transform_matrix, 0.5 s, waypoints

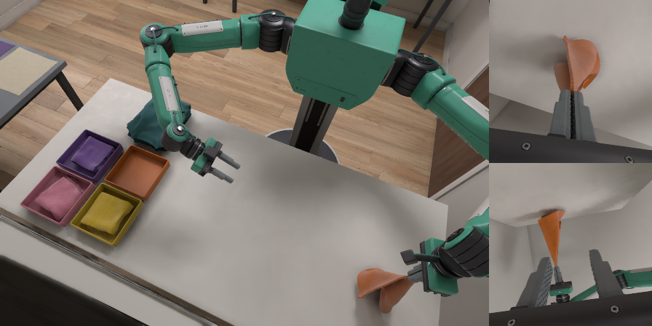R 575 -170 233, -3 91 -42, -100 -3 0, 44. L 682 376 297, 6 1 -100, -99 -16 -6, 2. Base. Camera 973 9 1049, -47 -17 -86, -40 92 4
right matrix: 0.010 -1.000 -0.025 0.575 -0.421 -0.027 0.906 -0.170 -0.907 0.001 -0.422 0.233; gripper: 0.044
left matrix: 0.161 -0.985 0.058 0.682 -0.987 -0.161 0.006 0.376 0.004 -0.058 -0.998 0.297; gripper: 0.002
base: 0.000 0.000 0.000

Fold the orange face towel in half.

right matrix: 0.010 -1.000 -0.026 0.574 -0.421 -0.028 0.906 -0.167 -0.907 0.002 -0.422 0.234
left matrix: 0.130 -0.990 0.046 0.668 -0.992 -0.130 0.001 0.345 0.005 -0.046 -0.999 0.318; gripper: 0.004
base: 0.000 -0.001 0.000
